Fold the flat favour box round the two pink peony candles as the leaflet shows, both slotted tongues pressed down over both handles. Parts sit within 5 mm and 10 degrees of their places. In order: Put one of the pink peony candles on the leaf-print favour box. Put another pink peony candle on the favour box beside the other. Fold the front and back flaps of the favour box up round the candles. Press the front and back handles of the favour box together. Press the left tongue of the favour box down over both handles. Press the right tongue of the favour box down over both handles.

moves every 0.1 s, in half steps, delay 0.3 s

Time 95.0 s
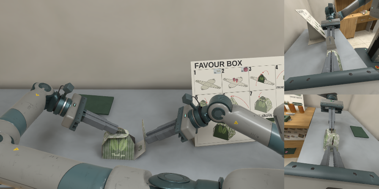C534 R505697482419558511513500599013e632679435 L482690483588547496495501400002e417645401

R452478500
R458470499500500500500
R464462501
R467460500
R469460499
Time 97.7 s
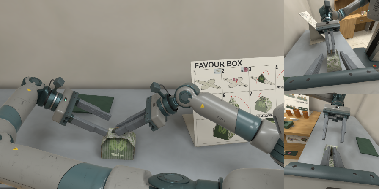C534 R482691483418557505506500600013e609669436 L474684483588547495494500400071e417644402

R534454495500500500528 L473448497
R549444494 L485466498
R558438494500500500526
R566434493
R568432494500500500510
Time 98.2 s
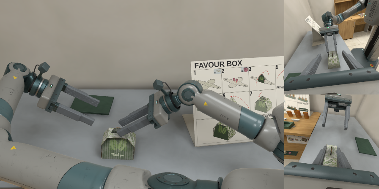C534 R485687483418558505506500600053e612668437 L465672484588547495494500400090e417642402

R561440494
R546454494
R528474494
hold
hold
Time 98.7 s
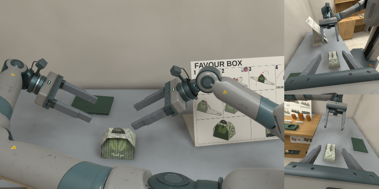C534 R498674482418558505506500600090e624663441 L464670484588547495494500400090e417642403

hold
hold
hold
hold
hold
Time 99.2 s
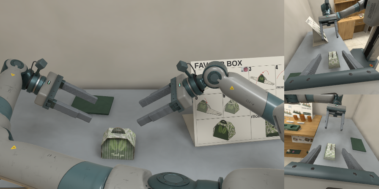C534 R501671482418558505506500600090e627662441 L464670484588547495494500400090e417642403

hold
hold
R501496498
hold
hold
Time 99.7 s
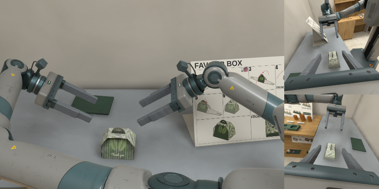C534 R501671482418558505506500600090e627662441 L464670484588547495494500400090e417642403

hold
R502498497
done
